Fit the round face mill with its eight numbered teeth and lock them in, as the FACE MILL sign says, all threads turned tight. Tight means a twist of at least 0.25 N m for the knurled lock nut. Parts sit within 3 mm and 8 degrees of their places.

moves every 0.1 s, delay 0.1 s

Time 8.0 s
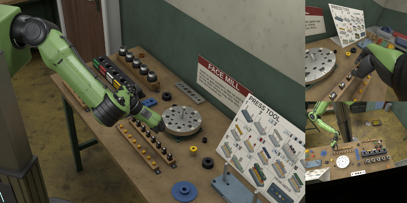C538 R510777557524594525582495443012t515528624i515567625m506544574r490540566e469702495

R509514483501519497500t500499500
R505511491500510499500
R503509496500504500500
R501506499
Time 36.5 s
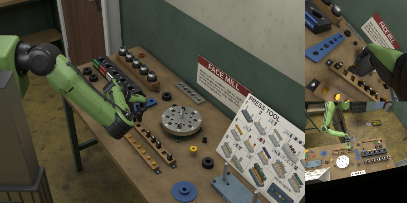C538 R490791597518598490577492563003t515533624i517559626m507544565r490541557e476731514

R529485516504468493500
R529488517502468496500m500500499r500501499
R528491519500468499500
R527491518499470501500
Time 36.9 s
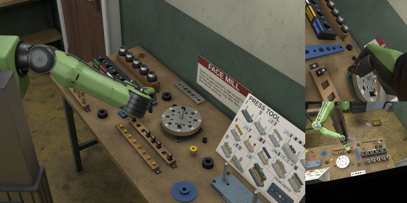C538 R503784604529596507540482590004t515533624i517559626m507545563r490542556e492706515

R525489515499472503500
R522487511499474504500
R520484507499476505500
R518479503498477505500
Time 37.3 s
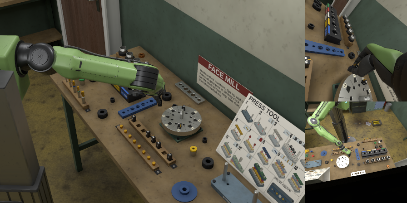C538 R513780611521597516500484599004t515533624i517559626m507545563r490543555e498688525

R517475501498478505500t503514495i501485494
R518470499497479504500
R519465497497479503500
R518462496495480501500
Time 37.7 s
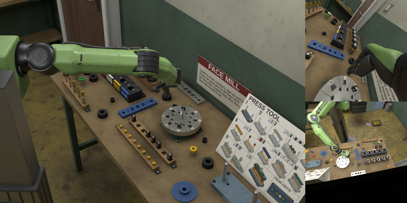C538 R521770612509598517470486594004t516533624i516558626m507545563r490543555e499679534

R516464497493483499500
R511473498493487498500
R506484499494491497500
R503493499496495498500
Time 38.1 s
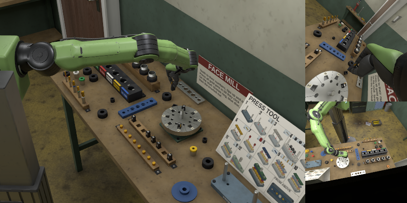C538 R528757610506599512449493586004t517533624i516558625m507545563r490543555e498671544

hold
hold
hold
hold
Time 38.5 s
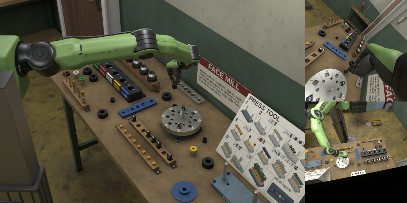C538 R529754610507599508443498582004t517533624i516558625m507545563r490543555e498669546

R499503500e500504500
R500510500e500511500
R500518500e500518500
R500524500e500522500
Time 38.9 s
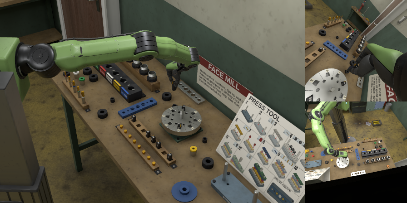C538 R529757610507599508443498582004t517533624i516558625m507545563r490543555e498671546

R500528501t500515496e500524499
R500527501e500524499
R501525501e500523500
R501523501e500523500
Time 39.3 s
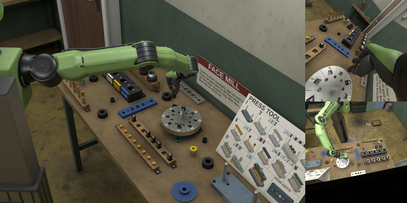C538 R529768610508599508444498583004t516532624i516558625m507545563r490543555e498681546

R501523501e500522500
R501522501e500522500
R500523501e500522500
R500520501e500522501
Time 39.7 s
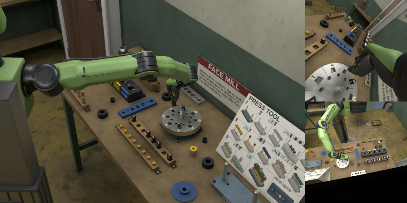C538 R529778610508599508444498583004t516533625i516558625m507545563r490543555e498691546

R500515501e500519502
R501507501
R500501500
hold
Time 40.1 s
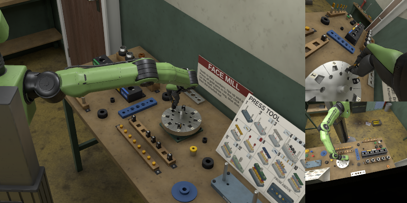C538 R529784610507599508443498582004t516533625i516558625m507545563r490543555e498699546

hold
hold
hold
hold
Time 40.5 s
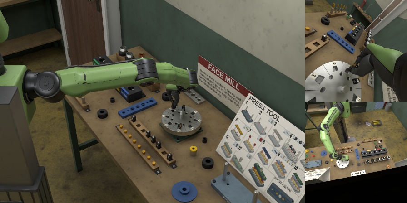C538 R529783610507599508443498582004t516533625i516558625m507545563r490543555e498698546

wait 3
R499504499500498498500
R499508499500497496500
R499508499
R499506500500500498500
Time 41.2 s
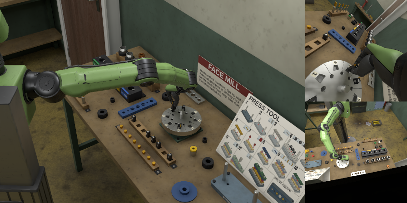C538 R529785610509599508442499581004t516533625i516558625m507545563r490543555e498699546

R499505500500501499500
R499505500500501499500
R499506500501502499500
R499506500501502498500
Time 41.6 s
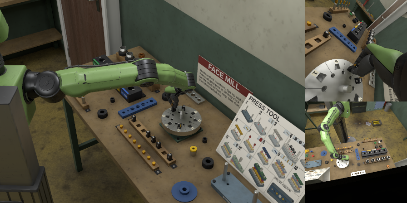C538 R529788609512599508442500582004t516533625i516558625m507545563r490543555e498699546

R499504500
hold
hold
hold
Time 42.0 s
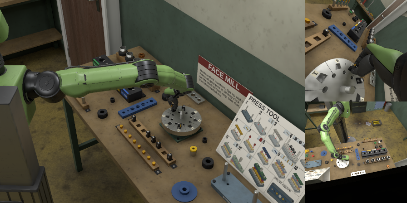C538 R529790610514599509444501583004t516533625i516558625m507545563r490543555e498699545

R500503499500501499500
R499506499500501498500
R498507500500501498500
R499506500t501511496i502489496
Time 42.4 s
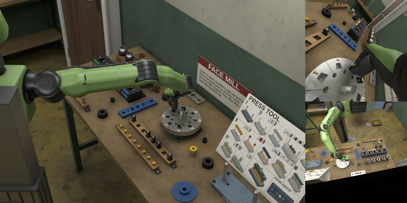C538 R529791609515598508444501583004t516533625i516558626m507545563r490543555e498700545

R500503500501501499500t500504499i500496499
R500502500t500499500i500501500
Rt500498500i500502500
R499500500t500497500i500503500
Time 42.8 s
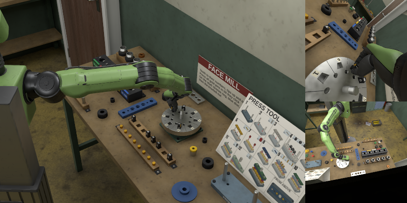C538 R529793609517598509445502584005t515532624i516559626m507545563r490543555e498700544

Rt500496500i499504500
Rt500495500i499506500m500499505r500498504
Rt500497500m500499504r500499505
Rm500499507r500500506
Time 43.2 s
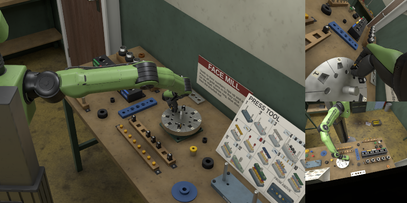C538 R528793609517598509445502584012t515527625i515564626m507544564r490542556e498700544

Rr500499506
Rm500501504
R500499500m500500502r500499503
R500495500m499500502e500495501
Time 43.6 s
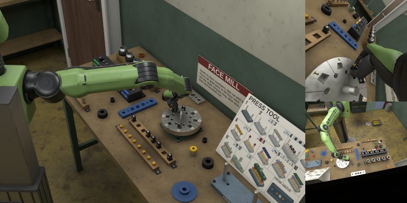C538 R528793609517598509445502584015t515526625i515567626m507544571r490541564e498700544

R500488500m499500502r500500501e500488501
R499480500m500500502e500481501
R499474499m500500502e500477501
R499471499e500476501
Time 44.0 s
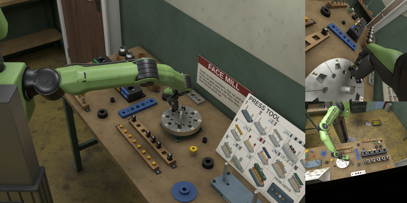C538 R529788610517598509445502584015t515526625i515567626m506543573r490540566e498696544

R499474499e500476501
R499476499e500477501
R499476499e500477501
R499477499500501499500e500477500
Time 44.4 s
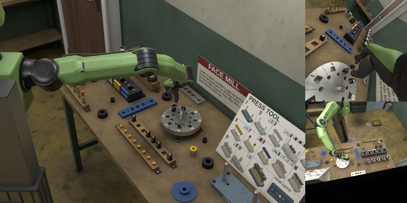C538 R529778610516598509445501583015t515526625i515567626m506543574r490540566e498686545

R499484499e500480499
R499493499e500490499
hold
hold
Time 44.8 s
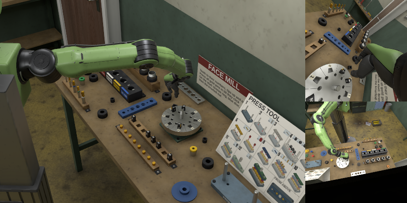C538 R528770609517598509446502584015t515526625i515567626m506543574r490540566e498678544

hold
hold
R495503501502503500500
R491509503505507501500
